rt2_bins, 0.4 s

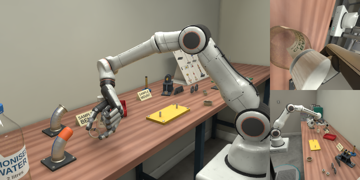R 564 314 79, 3 83 -56, -80 -32 -50, 25, tips 21 35 176, 21 98 178, 9 64 89, -14 60 80, -31 60 72. Base. Camera -172 864 525, 65 -70 -29, -74 -67 -4

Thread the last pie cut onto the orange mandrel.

0 141 141 146 113 81 204 237 128 128 128 128 128 128 128 128 128 128 128 128 128 128 128 128 128 128
